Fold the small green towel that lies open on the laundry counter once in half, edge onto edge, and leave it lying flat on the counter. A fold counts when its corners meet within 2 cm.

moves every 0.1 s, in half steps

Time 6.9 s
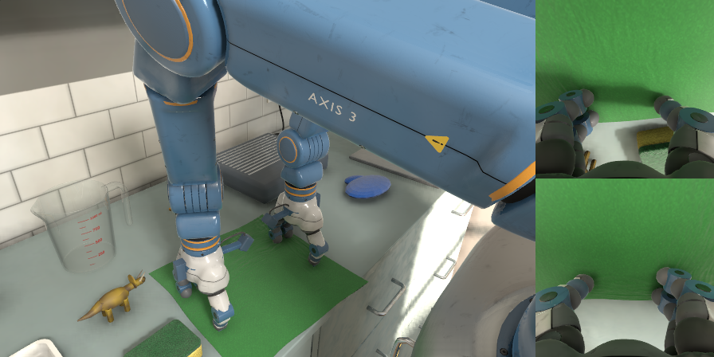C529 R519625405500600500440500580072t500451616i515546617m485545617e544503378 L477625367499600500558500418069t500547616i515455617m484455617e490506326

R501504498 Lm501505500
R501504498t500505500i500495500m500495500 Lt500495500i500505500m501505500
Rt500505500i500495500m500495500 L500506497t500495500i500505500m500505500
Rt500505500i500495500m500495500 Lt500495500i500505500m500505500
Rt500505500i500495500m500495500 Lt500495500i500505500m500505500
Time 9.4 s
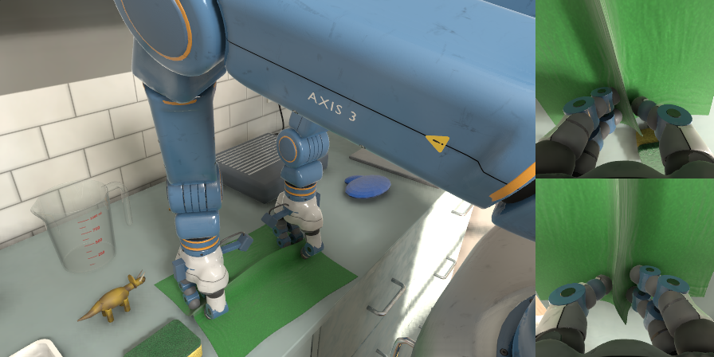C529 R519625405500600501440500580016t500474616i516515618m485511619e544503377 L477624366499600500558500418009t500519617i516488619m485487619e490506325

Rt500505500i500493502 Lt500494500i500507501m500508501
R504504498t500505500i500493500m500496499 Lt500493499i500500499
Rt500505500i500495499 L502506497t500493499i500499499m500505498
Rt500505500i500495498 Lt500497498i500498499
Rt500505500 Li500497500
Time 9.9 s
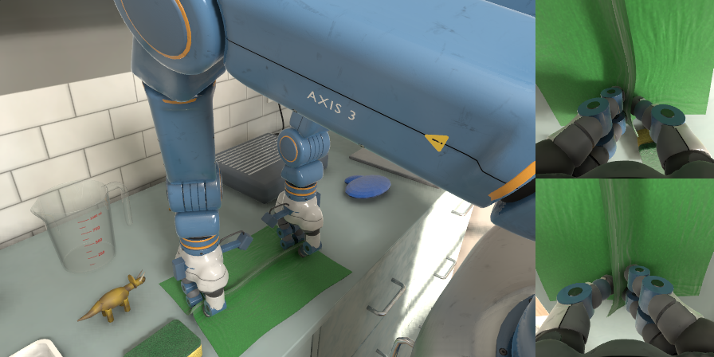C529 R519625405500600501440500580005t500480616i516508619m485507619e544502377 L477624367499600500558501419001t500516617i515492620m485494619e490506325

Rt500506500 Li500497500m500503499
R500502500t500506499 Lt500495498i499500500m500501500
Rt500501499m499502501 L501504496t500489495i500505497m500505497
Ri500501500 Lt500485492i500509495m500510495
R500504500t500506497i500499499m499498499 Lt500485491i500510494m499510494
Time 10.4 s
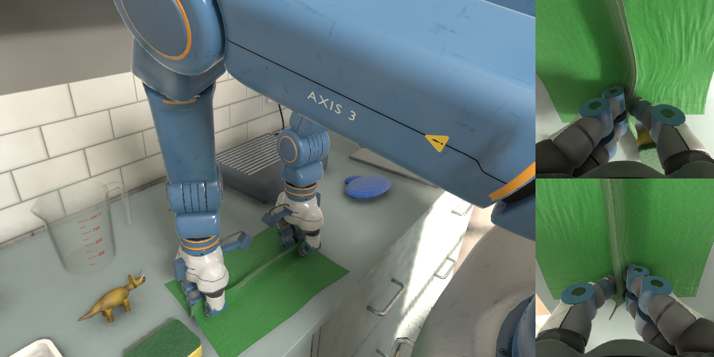C529 R519625404500600500440500580001t500483616i516507619m485507619e544502377 L477625366500600500558501419000t500515616i516494619m485495618e490506325

Rt500511495i500495497m499495497 L501504496t500485491i499510494m499511493
R502502501t500514492i500491495m499491495 Lt500485491
Rt500512493
Rm499492496 L501506496
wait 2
Rt500513493i500490495m499492495
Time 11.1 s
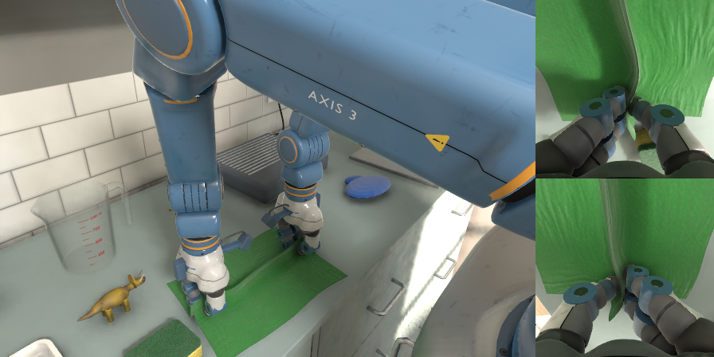C529 R519625404500600500440500580000t500486615i515506618m485505618e544502377 L477625367499600500558501419000t500514616i516495618m485494619e490506325

R503500502500498500500 L499502494498500499500
R506488502500494500500m500491495 L499490492498494499500
R509470505500490500500t500515492i500489494m500489494 L497474490500488500500
R516448505500488500500 L501450486500484500500
R523432503500486500500 L506434479498484499500
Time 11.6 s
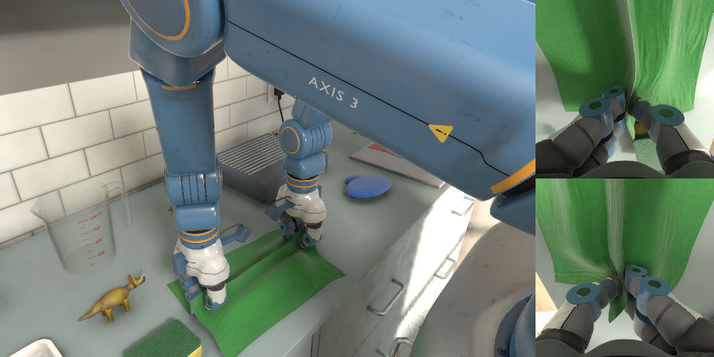C529 R520619404500600500435500576000t500487616i516506619m485505618e547497377 L478619366500600500565500424000t500514616i516494619m485494619e491501323

R531422496500490500500t500515491i499487492m500488493 L512422474497488500500
R535420491501494498500i499487492 L520420470t500485491
R541426486500496497500 L531426463499496502500
R549434480500496497500 L540434458
R559444470501496498500 L550444448497496500500
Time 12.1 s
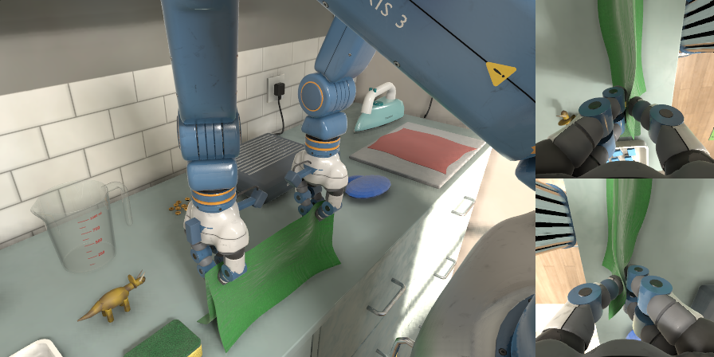C529 R527599400499600499430500571000t500488616i516507619m485505618e557478372 L486599359500600501569500428000t500513616i516494619m485494619e498482315

R568456464501494498500 L561454441497494500500
R573472458 L567470433497494500500
R577486453501496498500 L570486430497496500500e534460476
R578498452501496498500 L568500429e533468487
R574508451 L564508431498498499500
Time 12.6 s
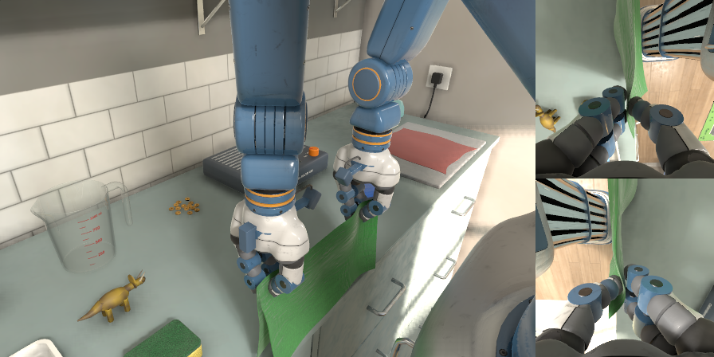C529 R545593387499600500427499568000t500488616i517507619m485505618e568467367 L505593344500600501572500431000t500513617i517493619m485494619e509469310

R562514459500498497500 L553512442
R549514472 L537514455497498500500
R530508488 L518510471
hold
hold
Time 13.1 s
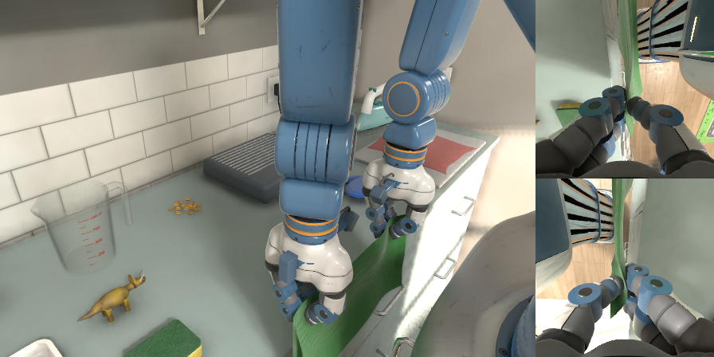C529 R554595379500600500426500568000t500488616i517507619m485505618e569466368 L514595336501600501573500432000t500513617i517493619m485494619e515467314

hold
hold
hold
hold
hold
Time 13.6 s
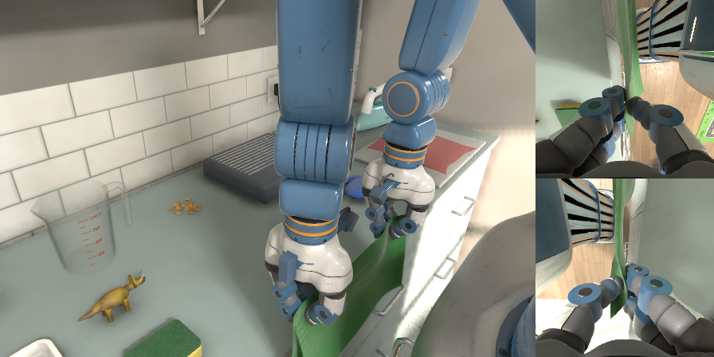C529 R554595379500600499426500568000t500488616i517507619m485505618e569466368 L514595336501600501573500432000t500513616i517493619m485494619e515467314

hold
hold
hold
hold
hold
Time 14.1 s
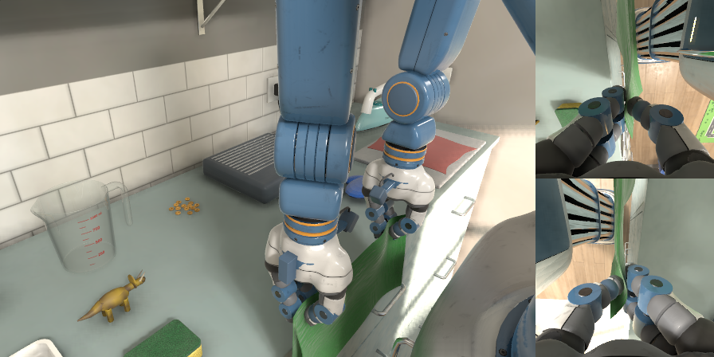C529 R554595379500600499426500568000t500488616i517507619m485505618e569466368 L514595336501600501573500432000t500513616i517493619m485494619e515467314

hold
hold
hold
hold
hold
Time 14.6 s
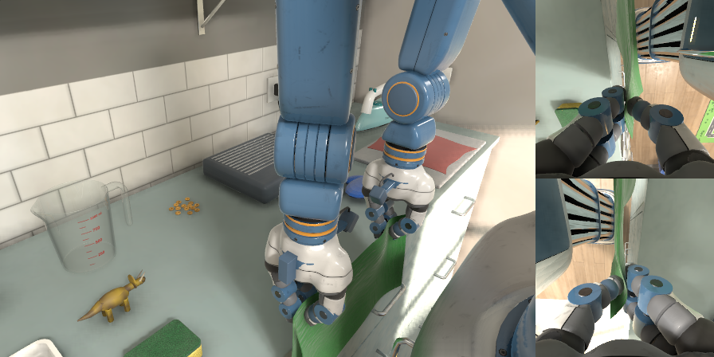C529 R554595379500600499426500568000t500488616i517507619m485505618e569466368 L514595336501600501573500432000t500513616i517493619m485494619e515467314

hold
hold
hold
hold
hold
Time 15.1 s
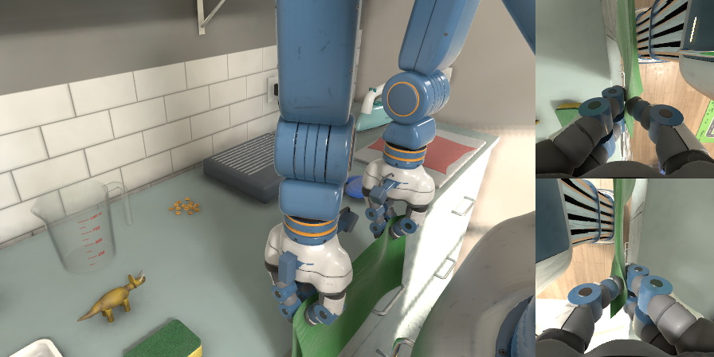C529 R554595379500600499426500568000t500488616i517507619m485505618e569466368 L514595336501600501573500432000t500513616i517493619m485494619e515467314

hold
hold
R504516508 L492514494496500502500
R497530513 L484528501
R481534528501500498500 L469532517496500502500
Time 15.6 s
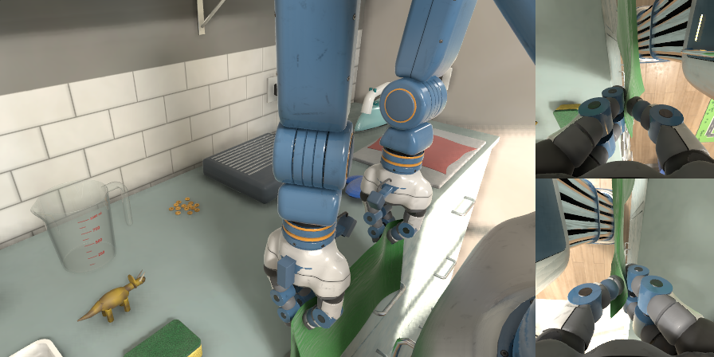C529 R553598380500600500426500568000t500488616i517507619m485505618e567468370 L513598337501600500573500432000t500513616i517493619m485494619e515469318

R463530542 L455530531
R448524554 L441524543
R439518562 L432518551
R437514565 L430516554
R439514566 L431516556499500502500
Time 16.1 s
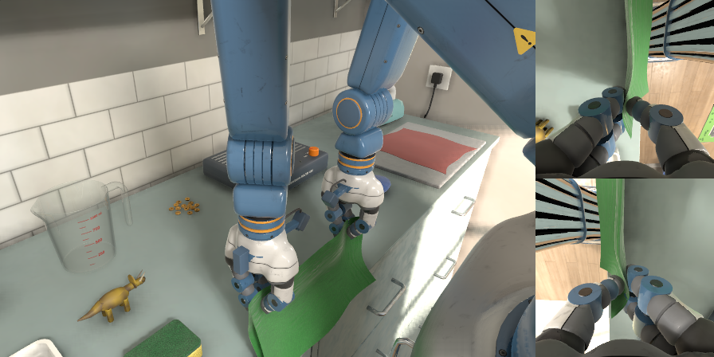C529 R538604393500600500426500568000t500488616i516507619m485505618e559478374 L499605351500600499573499432000t500513616i516493619m485494619e503480319

R444518563 L434518553
R447524558e469548514 L439524549
R454536550 L445536541
R460548545 L452548536
R464552540 L458552531
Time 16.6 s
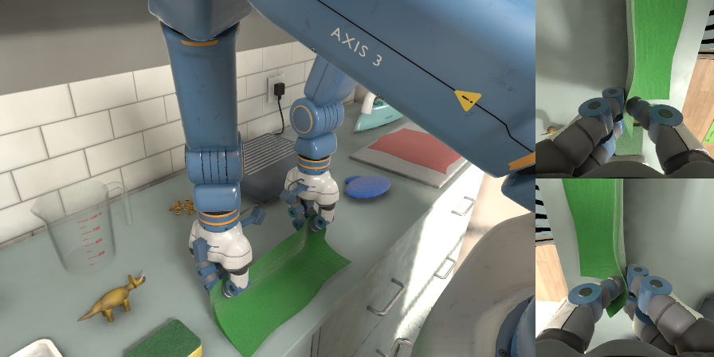C529 R523613406501600500427501568000t500488616i516507619m485505618e550492379 L484613364500600499574499432000t500513616i516494619m485494619e495494323

R469548537 L464550527
R478538528 L470538520
R487528520 L477528510
R496516512 L486514505
hold
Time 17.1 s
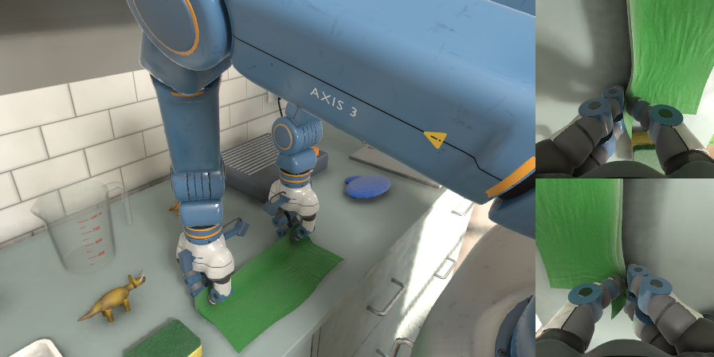C529 R517622412500600500427501568000t500488616i516507619m484505618e546503382 L478622370500600499574499432000t500513616i516494619m485494619e491505327

L496500495
hold
Rt500514491m501489493 Lt500486491
R502500507t500506495i499495497m501497498 L495500496t500494495i499503498m500504497
R500500510t500490500i499511500m501513501 L493498499t500508499i499488500m500488500
